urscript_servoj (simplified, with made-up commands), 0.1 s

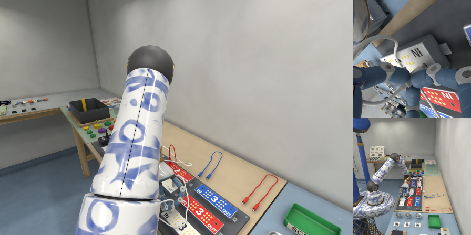R joints -41 43 14 109 -29 74 51, 307 175 54, -11 -68 -72, 90 24 -36, 7, tips 0 -12 133, 7 4 129, -12 8 133. Torso joints 573. Base. Camera 46 -135 538, 62 69 -37, 75 -66 1
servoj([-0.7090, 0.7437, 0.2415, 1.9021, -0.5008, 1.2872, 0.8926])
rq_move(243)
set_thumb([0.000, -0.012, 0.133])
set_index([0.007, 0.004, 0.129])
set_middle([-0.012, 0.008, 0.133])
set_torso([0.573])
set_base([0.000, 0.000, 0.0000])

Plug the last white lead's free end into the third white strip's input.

servoj([-0.6923, 0.7195, 0.2493, 1.9325, -0.4988, 1.2320, 0.8886])
rq_move(255)
set_thumb([0.000, -0.006, 0.130])
set_index([0.006, 0.003, 0.129])
set_middle([-0.006, 0.003, 0.129])
set_base([0.000, 0.000, 0.0004])
